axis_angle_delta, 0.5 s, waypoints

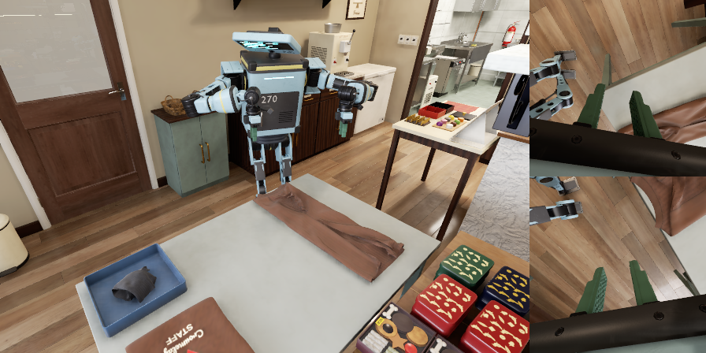R 379 -218 1070, -1 1 -100, 100 0 -1, 32. L 429 249 1058, 7 0 -100, 97 -22 6, 34. Base. Camera 1689 -534 1649, -82 24 -51, 27 96 0

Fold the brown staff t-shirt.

right position: 0.0 0.0 0.0
left position: 0.0 0.0 0.0
base: 3.5 -8.6 6.0
